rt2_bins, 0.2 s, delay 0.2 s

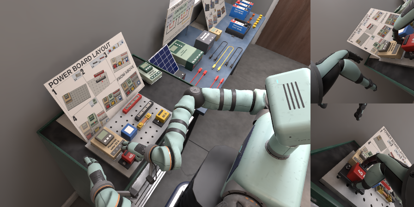R 434 184 62, 31 0 -95, 95 1 31, 44, tips 13 9 104, 17 66 105, 3 66 105. L 470 330 136, 42 -8 -91, -82 41 -41, 77, tips 13 6 105, 18 -84 106, 3 -84 106. Base. Camera 221 463 830, 28 -56 -78, -83 -55 10

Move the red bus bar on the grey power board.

0 128 128 123 129 128 128 163 128 128 128 128 128 128 128 128 128 128 128 128 128 128 128 11 128 128 128 128 128 128 128 128 128 128 128 128
